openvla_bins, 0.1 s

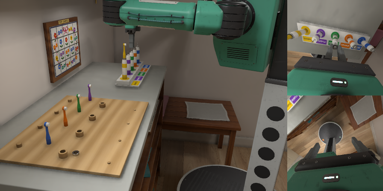R 310 -420 1289, -1 93 37, 53 -31 79, 110. L -63 -269 1352, -2 93 37, 17 -36 92, 17. Base. Camera 426, 2 -93 -38

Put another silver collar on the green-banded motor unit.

128 128 128 128 128 128 255 127 131 129 128 128 128 1 128 128 128
